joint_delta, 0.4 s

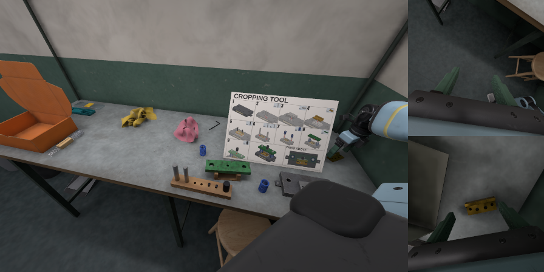R joints 63 90 -67 45 -66 66 -37, 282 -827 45, 10 -2 -99, -22 -98 0, 91. L joints 60 74 -35 127 -109 73 20, 461 330 146, 42 -20 -89, -44 -90 0, 68. Torso joints 426. Base. Head -32 39. Camera 176 -45 546, 66 -41 -63, -53 -85 0

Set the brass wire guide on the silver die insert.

R493467500447509496466500 L500501500500500499500500 B500500500
